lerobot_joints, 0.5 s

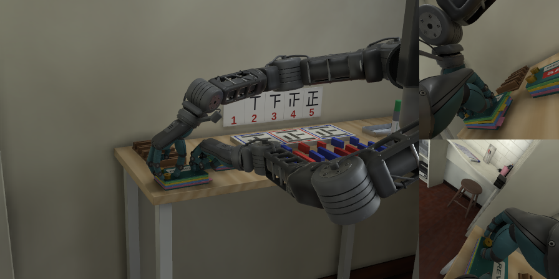R joints 76 29 -82 81 58 -57 33, 668 -74 42, 0 0 -100, 92 39 0, 27, tips 15 26 124, 24 68 125, 6 68 125, -10 40 65. L joints 62 19 -91 94 -19 -46 90, 593 -129 37, 58 -35 -74, -63 38 -67, 0, tips 15 -49 122, 25 -50 126, 7 -51 126, -10 -41 62. Torso joints 204. Base. Camera 578 1203 541, -1 -95 -30, -100 1 2
{"right_j1.pos": 75.7, "right_j2.pos": 29.3, "right_j3.pos": -81.7, "right_j4.pos": 80.5, "right_j5.pos": 58.1, "right_j6.pos": -56.8, "right_j7.pos": 33.4, "right_grip.pos": 28, "right_thumb_x.pos": 15.1, "right_thumb_y.pos": 25.8, "right_thumb_z.pos": 124.1, "right_index_x.pos": 23.8, "right_index_y.pos": 67.7, "right_index_z.pos": 125.5, "right_middle_x.pos": 6.0, "right_middle_y.pos": 67.8, "right_middle_z.pos": 124.9, "right_ring_x.pos": -10.0, "right_ring_y.pos": 40.3, "right_ring_z.pos": 65.4, "left_j1.pos": 62.4, "left_j2.pos": 18.9, "left_j3.pos": -90.8, "left_j4.pos": 94.5, "left_j5.pos": -19.2, "left_j6.pos": -45.9, "left_j7.pos": 89.9, "left_grip.pos": 0, "left_thumb_x.pos": 15.4, "left_thumb_y.pos": -48.5, "left_thumb_z.pos": 122.1, "left_index_x.pos": 24.8, "left_index_y.pos": -50.1, "left_index_z.pos": 125.7, "left_middle_x.pos": 6.6, "left_middle_y.pos": -50.8, "left_middle_z.pos": 126.4, "left_ring_x.pos": -9.8, "left_ring_y.pos": -41.0, "left_ring_z.pos": 62.1, "t1.pos": 203.7, "forward.pos": 0.0, "left.pos": 0.0, "turn_left.pos": 0.0}

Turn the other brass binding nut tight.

{"right_j1.pos": 73.6, "right_j2.pos": 24.6, "right_j3.pos": -73.5, "right_j4.pos": 62.3, "right_j5.pos": 94.5, "right_j6.pos": -59.8, "right_j7.pos": -37.7, "right_grip.pos": 28, "right_thumb_x.pos": 15.1, "right_thumb_y.pos": 26.0, "right_thumb_z.pos": 124.8, "right_index_x.pos": 23.8, "right_index_y.pos": 67.3, "right_index_z.pos": 125.5, "right_middle_x.pos": 6.0, "right_middle_y.pos": 68.0, "right_middle_z.pos": 124.9, "right_ring_x.pos": -10.2, "right_ring_y.pos": 40.3, "right_ring_z.pos": 66.2, "left_j1.pos": 62.2, "left_j2.pos": 18.9, "left_j3.pos": -91.1, "left_j4.pos": 94.2, "left_j5.pos": -19.0, "left_j6.pos": -45.8, "left_j7.pos": 89.9, "left_grip.pos": 0, "left_thumb_x.pos": 15.5, "left_thumb_y.pos": -48.9, "left_thumb_z.pos": 122.1, "left_index_x.pos": 22.1, "left_index_y.pos": -43.1, "left_index_z.pos": 123.4, "left_middle_x.pos": 6.3, "left_middle_y.pos": -44.9, "left_middle_z.pos": 123.9, "left_ring_x.pos": -9.8, "left_ring_y.pos": -41.0, "left_ring_z.pos": 62.2, "t1.pos": 203.2, "forward.pos": 0.0, "left.pos": -0.2, "turn_left.pos": 0.0}
